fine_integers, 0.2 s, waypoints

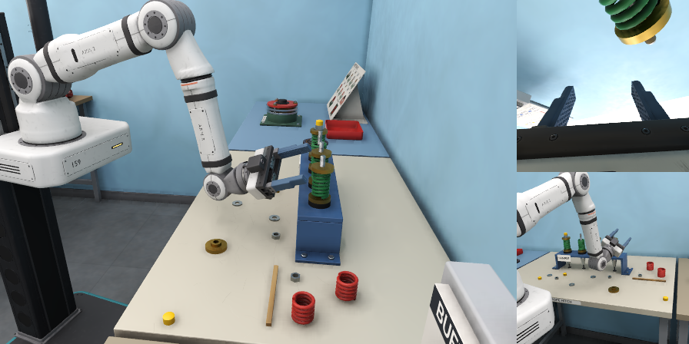R 757 -6 225, 91 -13 40, -12 84 54, 72. Base. Camera 928 -724 507, -32 87 -38, 94 35 1
75679,-604,22493,4382,10886,4295,7191,0,0,0

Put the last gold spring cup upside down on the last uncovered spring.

74738,-4967,22420,8847,9084,5496,7191,-69,0,0
